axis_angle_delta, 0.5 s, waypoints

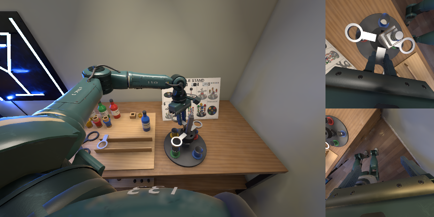R 310 -278 460, 0 0 -100, 0 -100 0, 110. L 492 151 178, -8 -25 -97, -95 32 -1, 21. Base. Head 30 40. Camera 103 42 594, 66 38 -64, 50 -87 0

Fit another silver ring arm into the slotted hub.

left position: 0.0 0.0 -0.9; rotation: 0.54 -0.28 -0.79 0.1; gripper: 1.5
base: 0.0 0.0 0.0
head: -0.1 0.0
